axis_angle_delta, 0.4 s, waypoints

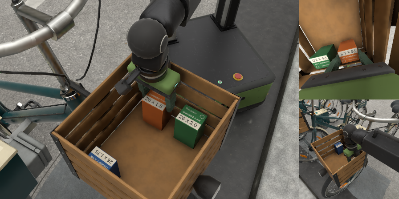R 566 -525 812, -13 17 -98, -82 -58 1, 62. Camera 1010 -717 1469, -55 21 -81, 34 94 1

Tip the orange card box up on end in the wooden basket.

position: 0.0 0.0 -0.1; rotation: -0.70 0.56 -0.44 0.3; gripper: 7.6
